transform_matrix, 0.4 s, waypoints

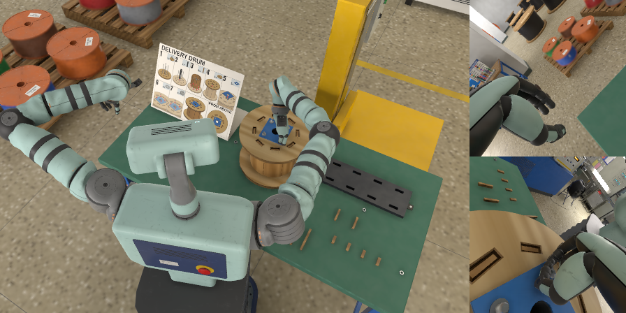R 477 -213 190, -1 0 -100, -99 -15 1, 0, tips 17 35 88, 16 45 90, 5 38 53. L 399 375 349, 0 0 -100, -41 -91 0, 27, tips 13 -20 104, 18 -59 105, 3 -59 105. Base. Camera -375 -200 1289, 56 11 -82, 17 -98 -1
right matrix: 0.146 -0.989 -0.006 0.477 -0.989 -0.146 -0.003 -0.213 0.002 0.007 -1.000 0.190; gripper: 0.000; thumb: 0.017 0.035 0.088; index: 0.016 0.045 0.090; middle: 0.005 0.038 0.053
left matrix: 0.913 -0.409 0.004 0.399 -0.409 -0.913 0.000 0.375 0.003 -0.002 -1.000 0.349; gripper: 0.027; thumb: 0.013 -0.020 0.104; index: 0.018 -0.059 0.105; middle: 0.003 -0.059 0.105
base: 0.000 0.000 0.000

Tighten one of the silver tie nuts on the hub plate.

right matrix: -0.681 -0.732 -0.007 0.478 -0.732 0.681 -0.006 -0.212 0.009 0.001 -1.000 0.191; thumb: 0.019 0.055 0.075; index: 0.020 0.024 0.076
left matrix: 0.913 -0.409 0.003 0.398 -0.409 -0.913 -0.002 0.376 0.003 0.000 -1.000 0.349
base: 0.000 0.000 0.001
